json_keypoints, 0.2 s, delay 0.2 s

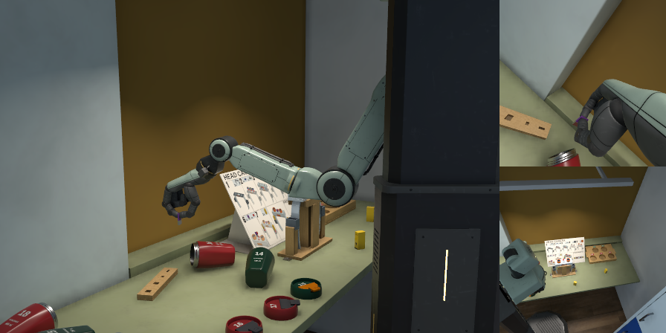R 272 640 946, 4 10 -99, 35 93 11, 0, tips 22 44 128, 25 63 130, 8 54 76, -14 51 67. Base. Camera -1144 350 1327, 99 5 -16, 5 -100 -1
{"arm": {"points": [268.0, 627.9, 1065.0, 269.0, 630.5, 944.6, 275.9, 649.1, 946.7], "thumb": [22.5, 44.3, 127.9], "index": [25.3, 63.4, 130.4], "middle": [8.2, 54.3, 75.9], "ring": [-13.5, 51.4, 67.2]}, "base": [0.0, 0.0, 0.000]}

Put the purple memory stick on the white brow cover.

{"arm": {"points": [330.7, 572.4, 1114.3, 331.3, 574.1, 993.9, 340.5, 592.2, 995.9], "thumb": [23.1, 49.2, 125.4], "index": [25.9, 59.5, 127.8], "middle": [8.2, 53.5, 76.6], "ring": [-13.5, 50.6, 67.7]}}
